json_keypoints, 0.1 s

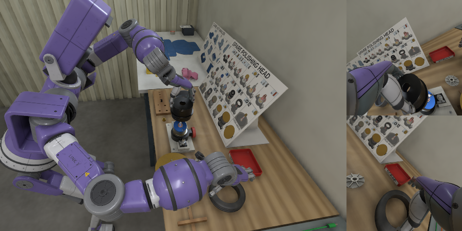R 647 -367 61, 0 0 -100, 94 34 0, 96, tips 15 -34 108, 21 128 109, 4 129 110, -13 129 106. L 531 -55 213, -1 0 -100, -97 -26 1, 79, tips 14 -2 125, 20 -98 126, 3 -95 126, -12 -94 122. Base. Camera 369 -699 703, 15 75 -65, 98 -17 3
{"right": {"points": [646.5, -366.2, 181.2, 592.3, -386.5, 61.2, 701.3, -346.9, 61.2], "thumb": [15.1, -34.2, 108.1], "index": [21.2, 128.0, 108.9], "middle": [4.2, 128.8, 110.2], "ring": [-12.7, 129.2, 105.9]}, "left": {"points": [532.5, -54.7, 333.1, 483.6, -67.4, 213.5, 579.3, -41.9, 212.7], "thumb": [14.1, -2.2, 124.9], "index": [20.0, -97.8, 126.0], "middle": [2.7, -94.6, 125.9], "ring": [-12.1, -93.5, 121.8]}, "base": [0.0, 0.0, 0.000]}

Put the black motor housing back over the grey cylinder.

{"right": {"points": [647.0, -366.8, 180.7, 593.0, -387.0, 60.7, 701.6, -347.6, 60.8], "thumb": [15.1, -34.1, 107.4], "index": [21.2, 128.6, 108.8], "middle": [4.2, 128.8, 110.3], "ring": [-12.9, 129.4, 106.1]}, "left": {"points": [533.4, -55.9, 329.2, 492.3, -66.2, 209.4, 573.2, -44.8, 209.0], "thumb": [21.0, -32.0, 123.5], "index": [18.9, -81.2, 128.0], "middle": [4.7, -84.6, 125.9], "ring": [-12.1, -93.4, 121.8]}}
